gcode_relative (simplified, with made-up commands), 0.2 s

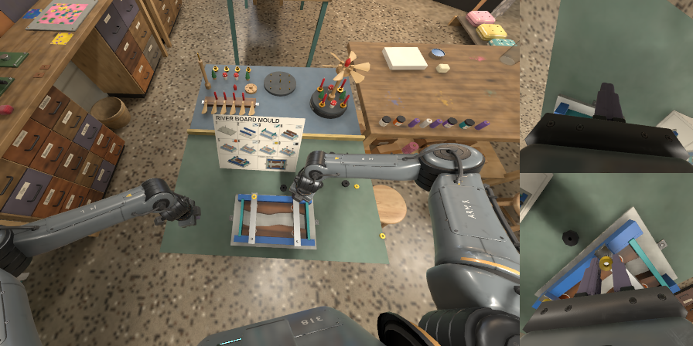R 388 -223 929, 0 0 -100, -70 -72 0, 23. L 385 232 952, 0 0 -100, 100 1 0, 0. Base. Head -12 67. Camera 217 -12 1706, 38 -8 -92, -20 -98 0

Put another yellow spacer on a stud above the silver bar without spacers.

T1 G91 G1 X0.2 Y-0.1 Z-9.6 A0.0 B0.0 C0.0 S0.0
T2 G91 G1 X0.0 Y0.0 Z0.0 A0.0 B0.0 C0.0 S0.1
